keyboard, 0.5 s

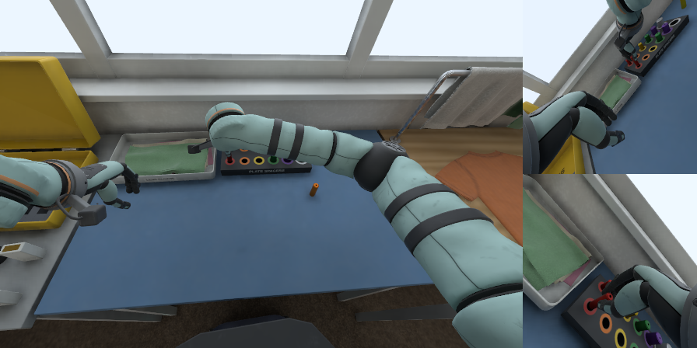R -80 415 398, -1 100 5, -13 -5 99, 7, tips 14 31 104, 18 51 105, 3 49 105. L -248 343 200, 0 100 0, -4 0 -100, 20, tips 13 -23 105, 18 -55 105, 3 -56 105. Base. Head -8 38. Camera 491, 3 79 61, 100 -4 0

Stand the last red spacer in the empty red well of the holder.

R> f11 w1 x7
